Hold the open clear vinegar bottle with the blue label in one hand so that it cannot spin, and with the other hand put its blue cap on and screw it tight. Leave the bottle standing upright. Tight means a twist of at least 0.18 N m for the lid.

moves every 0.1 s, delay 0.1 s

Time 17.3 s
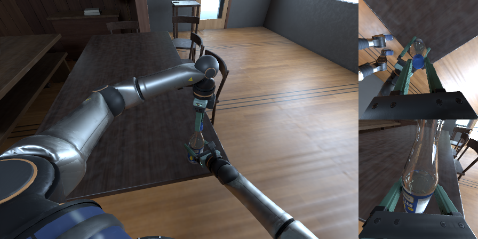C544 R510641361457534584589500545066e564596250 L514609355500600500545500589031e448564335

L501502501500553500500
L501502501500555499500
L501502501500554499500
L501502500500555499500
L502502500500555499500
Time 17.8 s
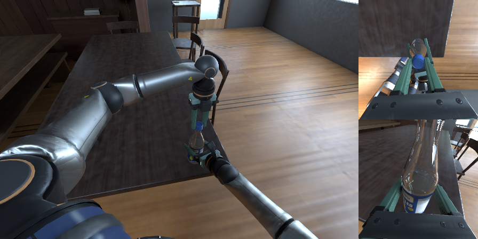C544 R510641361457534584589500545066e564596250 L514609355499600500599501512031e448561335

L502502500500556499500
L502502500500555499500
L502502500500554499500
L502502500500554499500
L501502500499555499500
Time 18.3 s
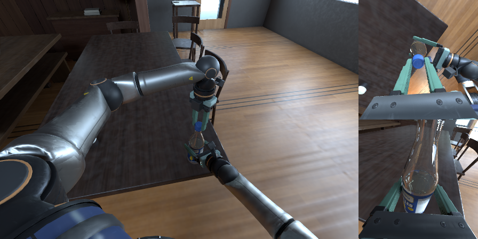C544 R510641361457534584589500545066e564596250 L515610355499600500562501422031e448559336

L501502500499554499500
L501502499499555499500
L501502499499555499500
L501502499499555499500
L501502499499555499500
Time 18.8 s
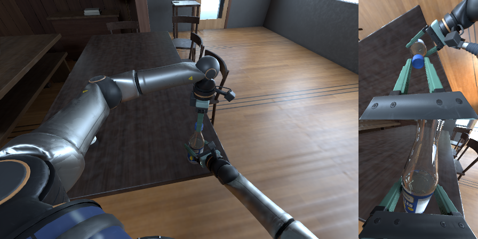C544 R510641361457534584589500545066e564596250 L515610355499600500466500406031e448557336

L501502499499555499500
L501502499499555499500
L501502500499554499500
L500502500499555499500
L500502500500553499500
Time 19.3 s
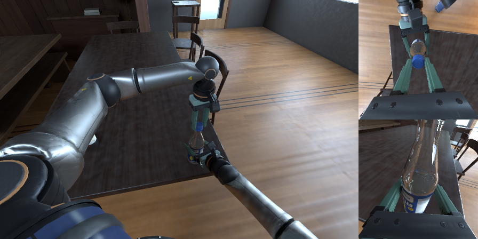C544 R510641361457534584589500545066e564596250 L515610355499600500402499479031e447556336

L501501499500545499500
L501501499500536500500
L501501499500522500500
hold
hold
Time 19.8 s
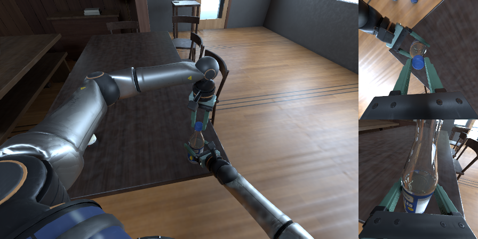C544 R511641362458534585590501544066e563597249 L514610355499600501408499539031e447555336

hold
R499501499500498499514 L501501500499502499490
hold
R500499500500499499500
hold
